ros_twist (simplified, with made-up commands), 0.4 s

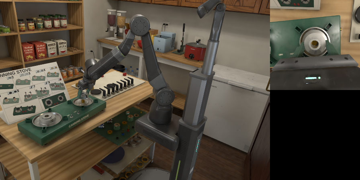R 492 269 126, 36 4 -93, 11 -99 0, 67. Base. Camera -493 1019 732, 55 -72 -42, -78 -63 7

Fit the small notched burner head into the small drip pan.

twist: {linear: {x: -0.005, y: 0.010, z: -0.014}, angular: {x: 0.00, y: 0.00, z: 0.00}}
gripper: {position: 0.057}
cmd_vel: {linear: {x: 0.000, y: 0.000}, angular: {z: 0.000}}
